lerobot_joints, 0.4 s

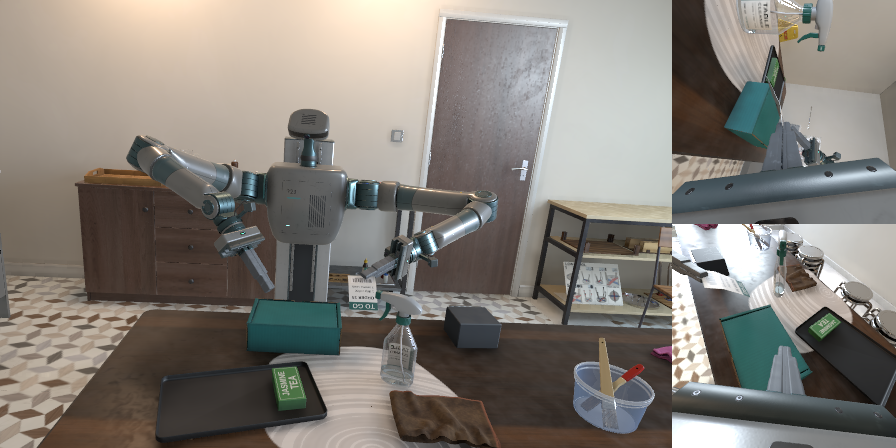R joints 117 39 -123 104 -75 26 3, 705 -91 154, 41 58 -71, 81 -58 0, 0. L joints 100 68 -114 124 -30 -4 41, 623 175 163, 60 -77 -22, 34 0 94, 0. Torso joints 527. Base. Camera 1803 -10 617, -96 7 -25, 6 100 7
{"right_j1.pos": 117.4, "right_j2.pos": 39.3, "right_j3.pos": -123.0, "right_j4.pos": 104.1, "right_j5.pos": -74.8, "right_j6.pos": 26.3, "right_j7.pos": 3.1, "right_grip.pos": 0, "left_j1.pos": 99.6, "left_j2.pos": 68.0, "left_j3.pos": -114.0, "left_j4.pos": 124.4, "left_j5.pos": -29.9, "left_j6.pos": -4.4, "left_j7.pos": 40.5, "left_grip.pos": 0, "t1.pos": 526.6, "forward.pos": 0.0, "left.pos": 0.0, "turn_left.pos": 0.0}

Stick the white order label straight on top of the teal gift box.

{"right_j1.pos": 117.5, "right_j2.pos": 39.3, "right_j3.pos": -123.0, "right_j4.pos": 104.2, "right_j5.pos": -74.8, "right_j6.pos": 26.3, "right_j7.pos": 3.1, "right_grip.pos": 0, "left_j1.pos": 101.9, "left_j2.pos": 50.0, "left_j3.pos": -118.2, "left_j4.pos": 124.2, "left_j5.pos": -22.6, "left_j6.pos": -20.6, "left_j7.pos": 39.3, "left_grip.pos": 0, "t1.pos": 526.6, "forward.pos": 0.0, "left.pos": 0.1, "turn_left.pos": 0.0}
